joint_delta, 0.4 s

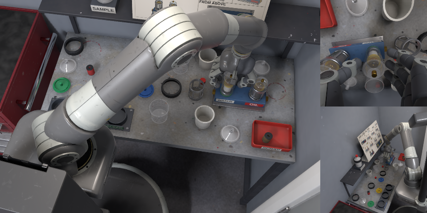R joints 57 44 18 92 -30 55 -132, 495 -406 126, 1 2 -100, 9 100 2, 56, tips 0 -41 176, 30 38 178, 0 38 178, -30 39 178. Torso joints 857. Base. Camera -183 -330 1199, 43 12 -90, 24 -97 -1

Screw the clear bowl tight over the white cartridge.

R533514551490440522267475t500509499i500494500m500493499r500496500 B500500500
